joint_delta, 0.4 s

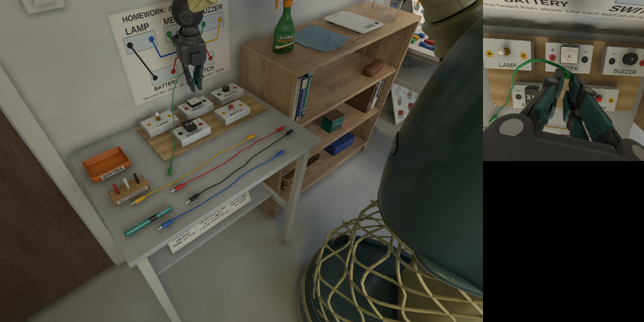R joints 138 3 14 94 -24 -43 67, 816 -143 153, 8 -7 -99, -66 -75 0, 11. Torso joints 520. Base. Camera 344 580 647, 27 -64 -72, -92 -38 0

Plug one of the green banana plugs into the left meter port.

R490372439464504517699495 B500500500
